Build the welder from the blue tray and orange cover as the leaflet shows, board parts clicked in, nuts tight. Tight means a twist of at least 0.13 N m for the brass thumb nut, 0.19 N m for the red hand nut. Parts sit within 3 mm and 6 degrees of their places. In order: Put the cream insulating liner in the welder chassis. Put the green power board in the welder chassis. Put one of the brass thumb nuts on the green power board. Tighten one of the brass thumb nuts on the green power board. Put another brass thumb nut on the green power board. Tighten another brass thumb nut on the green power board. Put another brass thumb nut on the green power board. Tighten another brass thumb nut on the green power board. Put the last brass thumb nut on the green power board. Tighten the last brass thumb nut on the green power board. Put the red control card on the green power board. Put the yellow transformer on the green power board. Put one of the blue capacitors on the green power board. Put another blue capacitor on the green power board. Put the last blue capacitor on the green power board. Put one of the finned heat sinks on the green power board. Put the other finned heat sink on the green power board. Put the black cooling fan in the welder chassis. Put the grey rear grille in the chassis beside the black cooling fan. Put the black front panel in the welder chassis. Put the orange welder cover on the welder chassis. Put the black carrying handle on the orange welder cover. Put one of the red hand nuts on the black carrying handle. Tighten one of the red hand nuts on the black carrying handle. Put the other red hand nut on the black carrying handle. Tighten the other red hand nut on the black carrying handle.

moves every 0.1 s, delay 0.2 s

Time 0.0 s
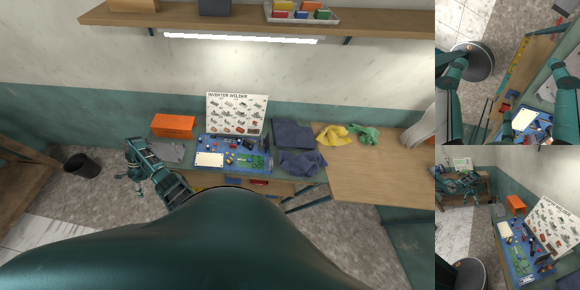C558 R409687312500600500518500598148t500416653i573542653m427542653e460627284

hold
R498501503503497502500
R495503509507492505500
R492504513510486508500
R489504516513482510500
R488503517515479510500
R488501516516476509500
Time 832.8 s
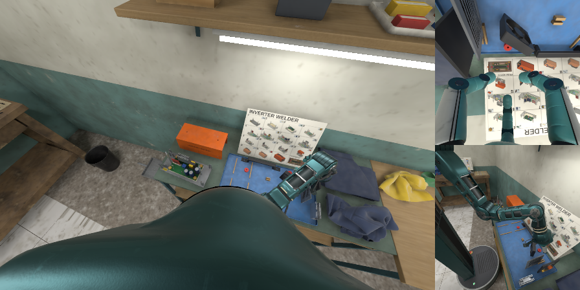C558 R609673326506585552427468561050t500467652i528516652m471517652e540636270

R516506444480485497500
R513507444480486499500
R510510447481488501500
R506515455484491502500
R503524473490495501500
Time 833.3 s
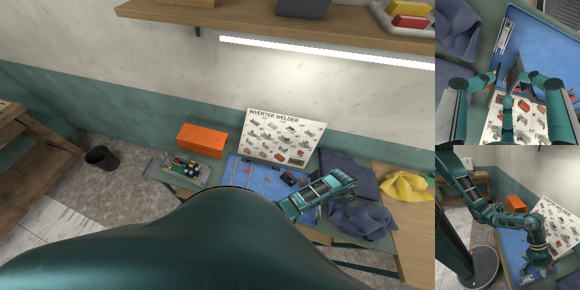C558 R621677291502599516408496538050t500467652i528516652m471517652e545636263

R500529491496498500500
R499525499
R500517501
R500509501
hold
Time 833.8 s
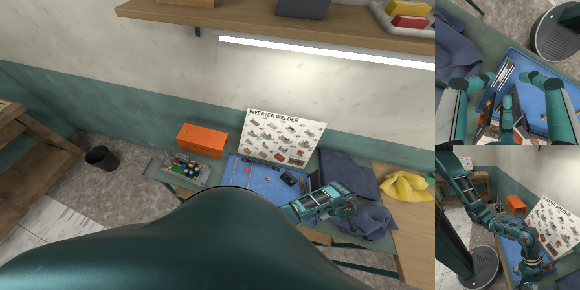C558 R623690278499600500405499530050t500467652i528516652m471517652e544637260

hold
hold
hold
R501508499
R502515499
R502516499
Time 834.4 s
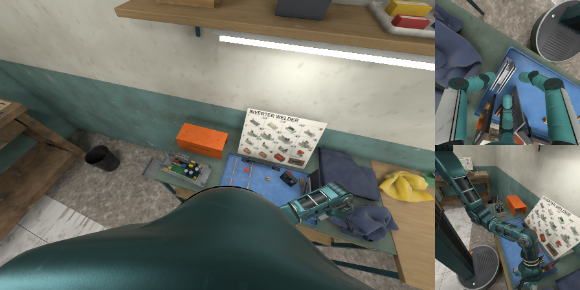C558 R623692278500600500405500530050t500467652i528516652m471517652e544637260

R501512499
R500506500
hold
R499500500
Rt500502500i498499500m502499500
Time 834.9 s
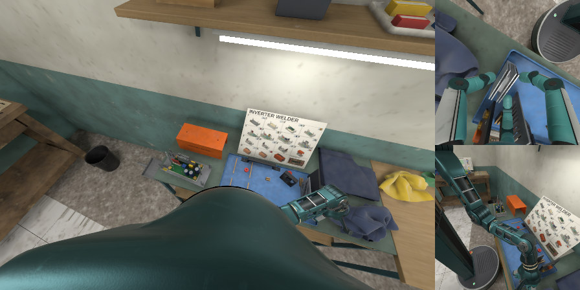C558 R623699278500600500405500530050t500467652i528516652m471517652e545636260

Rt500508500i496498500m507496500
Rt500510500i496498500m509495500
Rt500504500i496498500m504498500
R500500500t500504500i496498500m504498500
Rt500499500i496498500m499500500
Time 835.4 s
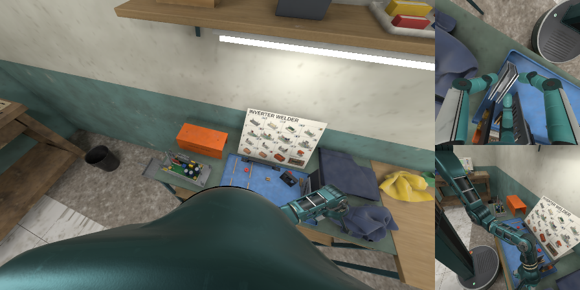C558 R623699278500600500405500530042t500471652i526515652m475515652e545637260

Rt500506498i492496497m508495497
Rt500519491i478487487m524486486
Rt500530483i467481476m535480474
Rt500531482i472483479m530483478
Rt500531484i482489488m521487485
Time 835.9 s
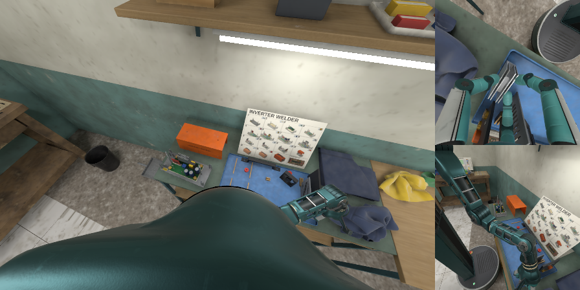C558 R623699278500600500405500530027t500475652i518510650m483510651e545637260

Ri488491493m515489490
Ri490492494m513489491
Ri492491494m512489491
Rt500532484i494491495m510489492
R501498500t500530486i497492497m506489494
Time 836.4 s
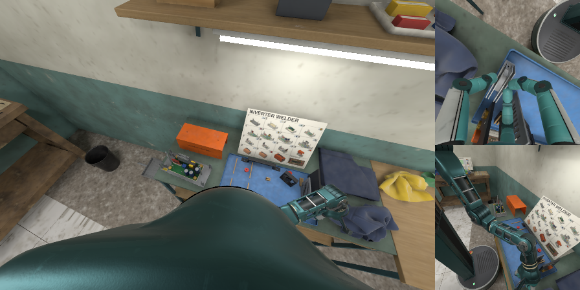C558 R623699278500600500405500530017t500470653i509505646m491505647e545636260

R501485500t500529487i499492498m505489495
R501469500i501492498m503488495
R500455500t500528487i502491499m502488496
R497450501t500527487i503491499m500488496
R488451504500499500500i504491500m499488497
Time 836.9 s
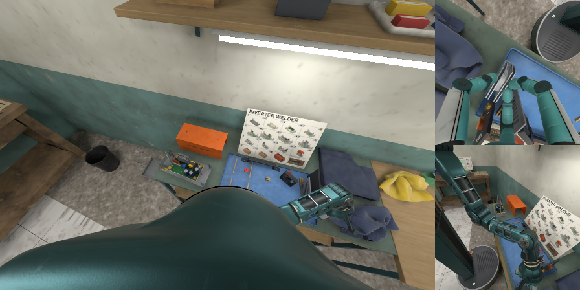C558 R623690278500600500405500530018t500471653i509505647m490506648e544637260

R477457507500496500500i505491499m499488497
R464471511500492501500t500528487i504490499m500487497
R455483514500488501500t500526489i487492491m515491490
R450491515499487501500t500528488i484491489m517490488
R448496515499488501500
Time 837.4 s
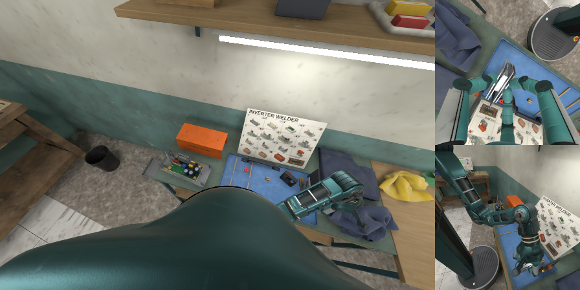C558 R614669281501600500403501524019t500471652i511506647m490506648e541638261

R448498515500488501500t500528487i486492490
R449498516500488501500t500527488i489494493m513493491
R449497516500488501500t500526489i491495493m511493492
R449497515500488501500t500525490i492495494m510494493
R449498515500487501500t500524490i492496495m509495493
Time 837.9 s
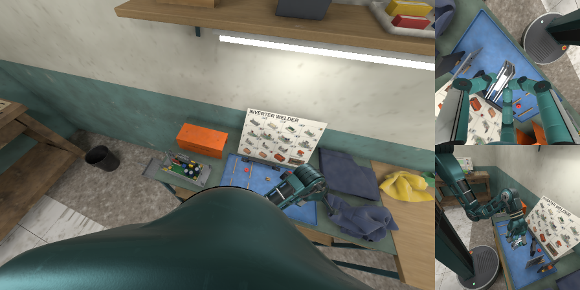C558 R584665290501600500400501499017t500470653i509505646m491505647e523646258

R449498515500487501500i493496495
R449497515500488501500m509495494
R449497516500488501500
R449498516500488501500
R449498515500488501500
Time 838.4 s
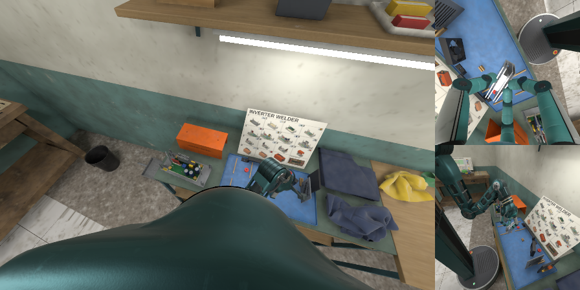C558 R559664297501600499403501478017t500470653i509505646m491505647e509649253

R449497515500488501500t500525490i492495495m510494493
R449497515501488502500
R449497515501488502500
R449497515502488501500
R449497516504488500500
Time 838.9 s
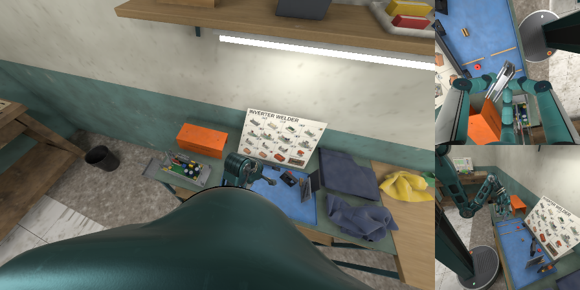C558 R528662305501600500411501454017t500470653i509505646m491505647e503649250

R449497515505488500500t500524490i493496495m509495494
R449497514505488501500
R449498514505488502500
R449498515504488502500
R449497516503487502500
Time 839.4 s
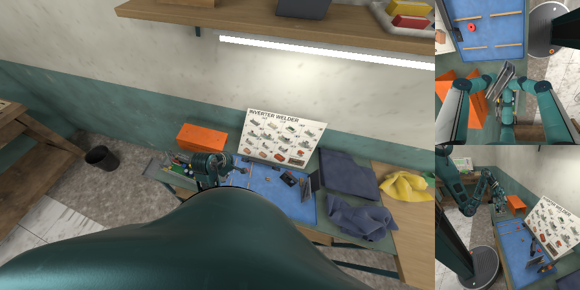C558 R501660313501600508424506436017t500470653i509505646m491505647e501649251

R449497516502487502500
R449497515500488502500
R449497515498488501500
R449497516496488499500
R449497516495488498500
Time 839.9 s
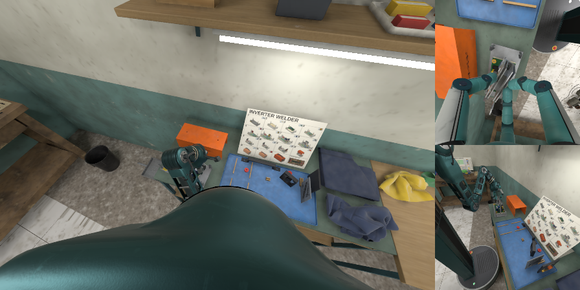C558 R473659321497599510440506420017t500470653i509505646m491505647e492648259

R450500515495488498500
R455511514495488498500
R462523512496490499500
R475536507499494500500
R489545503
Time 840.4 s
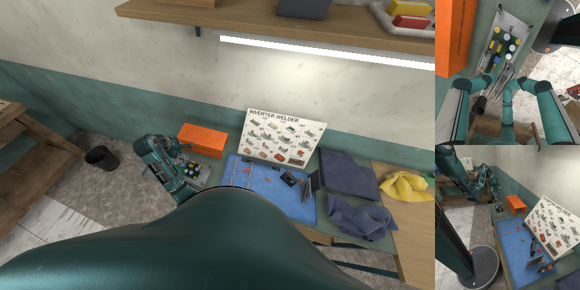C558 R447662329501600500460500408017t500470653i509505646m491505647e477641272

R497545500
R500539499
R501530500
R501521500
R501510500
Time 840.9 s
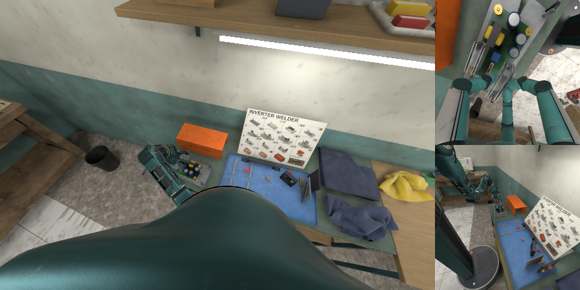C558 R441684330501600499463500407017t500470653i509505646m491505647e478642269

R501503499500500500500
hold
R500499500
hold
hold
hold
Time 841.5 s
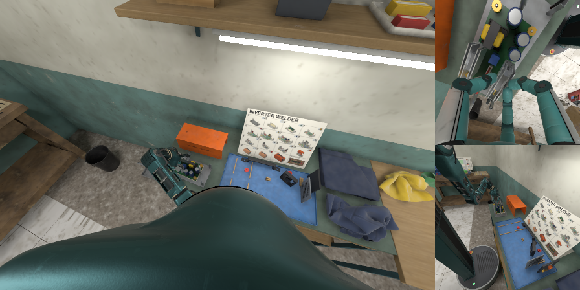C558 R441688330500600500463500407017t500470653i509505646m491505647e480643268

R500500499501500500500
R499500497503500500500
R498500496504500500500
R498500496504500499500
R498501497503500499500
R499503499
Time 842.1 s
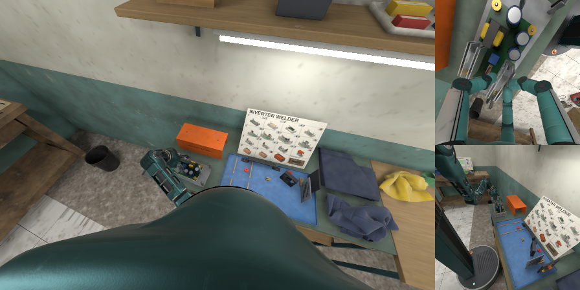C558 R441688330501600502463502407017t500470653i509505646m491505647e480644266

R500504500
R500504500
R500505500
R500505499
R500504499
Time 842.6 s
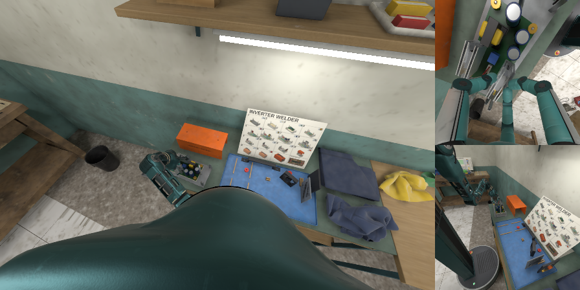C558 R441689329502600506463506407017t500470653i509505646m491505647e481644265

R500504500
R500505500
R500505500
R500504500
R500504500
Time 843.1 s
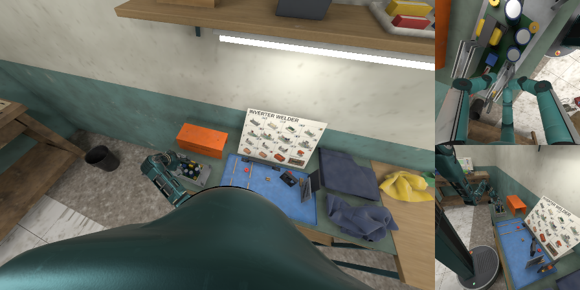C558 R440692329502600506463506407017t500470653i509505646m491505647e481644264

R500503500
hold
R500501500
hold
Rt500525490i492495495m510494494
hold
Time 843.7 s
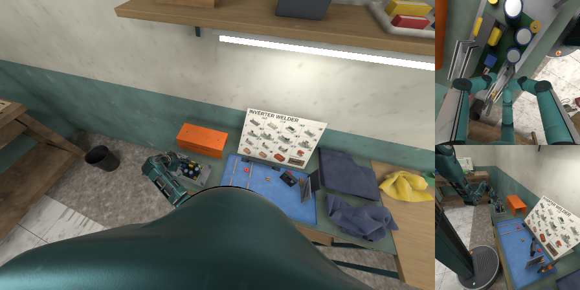C558 R440694329501600506463506407017t500470653i509505646m491505647e481644264

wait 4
Rt500524490i493496495m509495494
hold
hold
Rt500512496i497498498m504497497
Rt500500501i500500501m500500501
Rt500499500i501501500m499500500
Rt500499499i502501500m498501500
Rt500499499i502501500m498501500
Rt500498499i503502500m497502500
Rt500495499i513507503m486508503
Rt500496500i515508505m483510505
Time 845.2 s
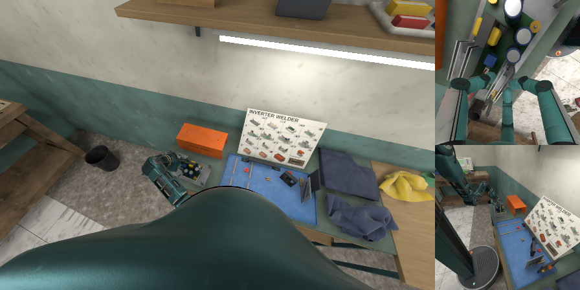C558 R440695329502600506463506407021t500467653i510506646m490506647e481644264

Rt500499500i513507505m486508504
Rt500503500i508504503
Rt500504500m497502501
Ri502501501
Rt500502500
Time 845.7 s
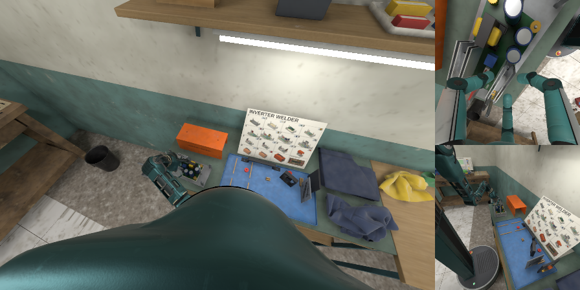C558 R440695329501600506463506407047t500464653i526515651m473515651e481644264

Ri501501501
hold
R500491500
R500476500
R501461500t500506500i495497500m504498501
R503452499
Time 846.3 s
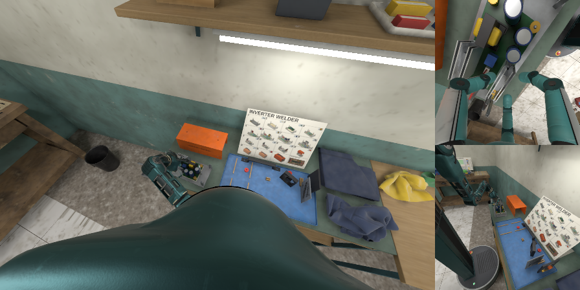C558 R440693329501600506463506407048t500467653i528516653m472516652e481644264

R511454499500503500500t500504500m504498500
R522464498500507500500t500508497i490494496m510494496
R533477497500512500500t500500499i499500500m501499500
R543490496500516500500t500499500
R548498496500518500500
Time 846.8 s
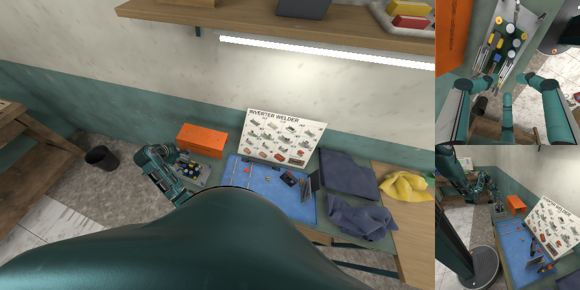C558 R446671328501600506459506409035t500474652i522513652m477513652e480643267

R551502495500519500500m498501500
R551504495500519499500
R551504495501519499500
R551504495501518500500
R552504495501518500500
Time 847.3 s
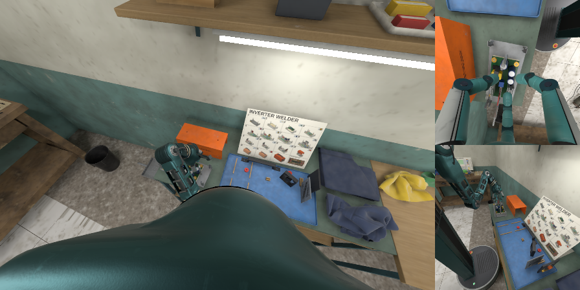C558 R471669326502600506431506428037t500473652i523513653m477513652e489646263

R552504495501519499500
R552504495501519499500
R551504496501518500500
R551504496501518500500
R551503495501519499500
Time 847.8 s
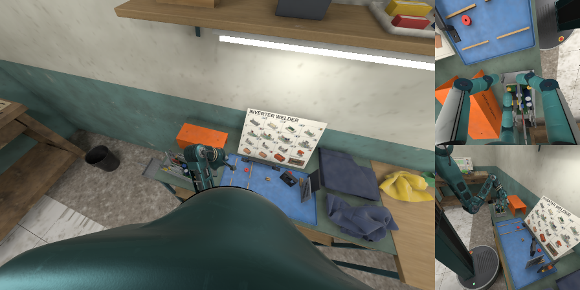C558 R500671324504600507410507457037t500473652i523513653m476514652e498648258

R551503495501519499500
R552504496501518500500
R552504496502518500500
R552503496502519499500
R551503496501519499500
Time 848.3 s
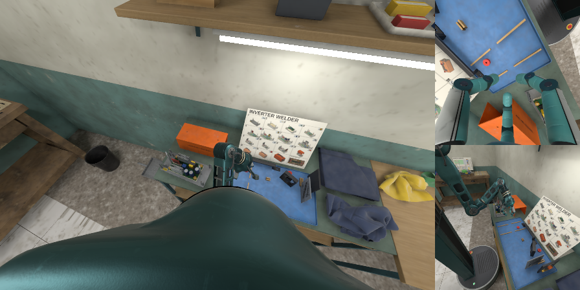C558 R529673321505600507401506491037t500473652i523513653m476514652e503648258

R551504496501518500500
R552504496502518500500
R552503496502518500500
R552503496501519500500
R552503496501519499500
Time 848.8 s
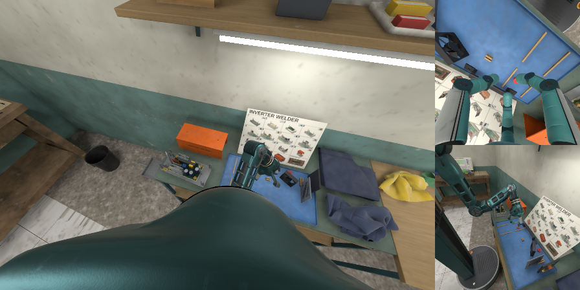C558 R554675319506599508403504523037t500473652i523513653m476514652e512647264

R552503496502518499500
R552503496502518500500
R551503496502518500500
R547505496502517500500
R540508496502515500500
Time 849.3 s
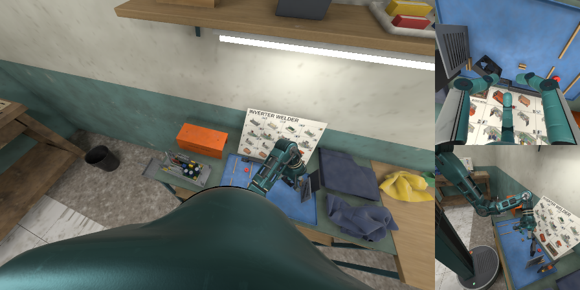C558 R586677316508599509419502559037t500473652i523513653m476514652e527640273

R527512497501510500500
R512516499
R502513500500501499500
R499506500
hold
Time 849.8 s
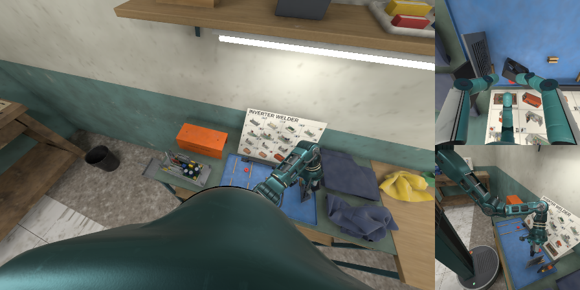C558 R604683315509599509434499575037t500473652i523513653m476514652e539633278

hold
hold
hold
R499509500
R499518500501500499500
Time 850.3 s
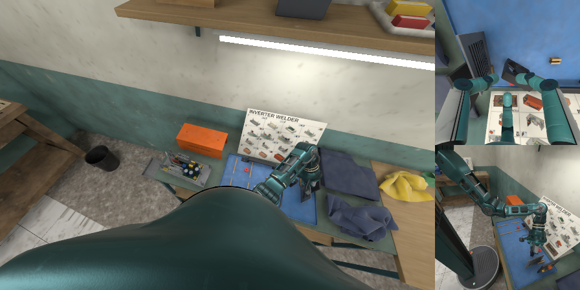C558 R604685315510599509434500575037t500473652i523513653m476514652e539633278

R499518500
R499514500
R500508500
hold
R500500500
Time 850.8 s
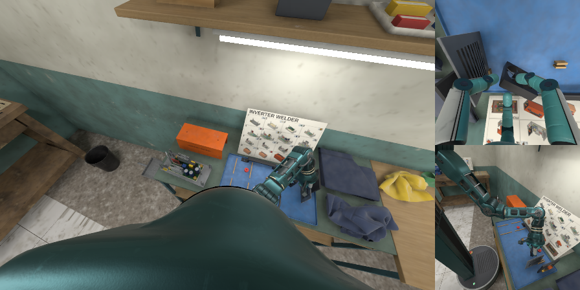C558 R604691315511599510434500575037t500473652i523513653m476514652e538634278

Rt500502500i497498500m502499500
Rt500507500i495497500m507496500
Rt500509500m508495500
Rt500504500i495497500m504498500
Rt500502500i498499500m502499500
Rt500508496i487493494m512493494
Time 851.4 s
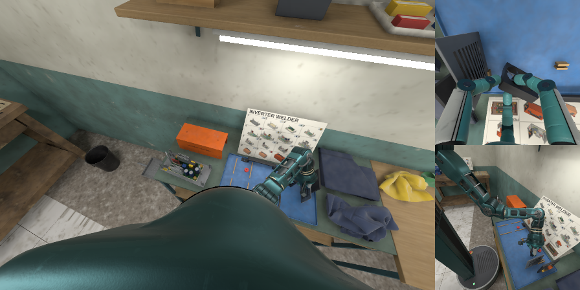C558 R604692315511599510434500575026t500479652i519511653m481511652e538634278

Rt500517491i477487485m522487486
Rt500521488i472484480m527484481
hold
Rt500520489i472484479m528484480
Rt500521488i470483478m529483479
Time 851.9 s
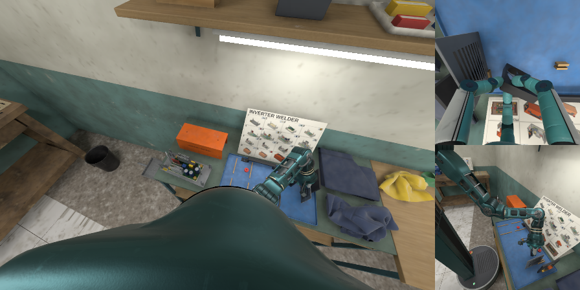C558 R604692315511599510434500575018t500483650i515509651m485509651e538634277

Ri470482477m530483478
Rt500522487i469482476m530483477
Ri468482475m531482476
Rt500523486i468481474m532482475
R500497500t500524485i467481473m533482474
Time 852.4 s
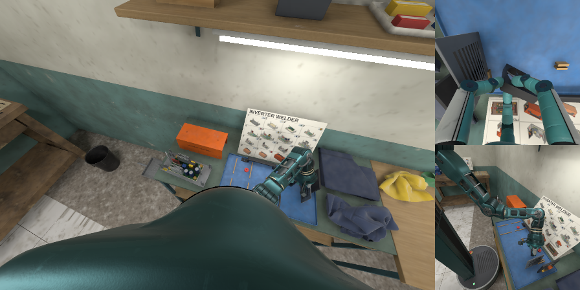C558 R604692315511599510434500575018t500484650i515509651m485509651e538634278

R500484500i466481472m533481473
R499469500i465480471m534481472
R493459501499499500500t500525484i465480470m534481471
R485457504499497500500t500526483i464479468m536480469
R471468508499491501500
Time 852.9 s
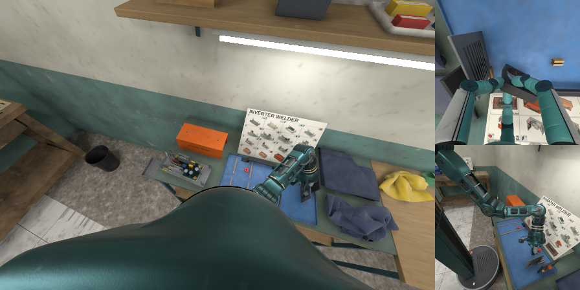C558 R604688315511599510434500575017t500485650i515509651m485509651e538634277

R459481510498485501500
R452488512498483501500
R450491512498483501500
R450493512498483501500
R450493513498483501500
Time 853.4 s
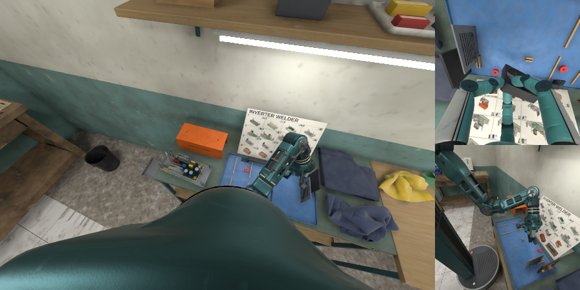C558 R586670319509599509421501561016t500485649i515509651m485509651e529638277

R449493513499484501500
R449493513499484501500t500525485i463480468m536481470
R450492513501483500500i463480468m536481470
R450492512503483499500i463480468m536481470
R450493511504483499500i463480467m536481469
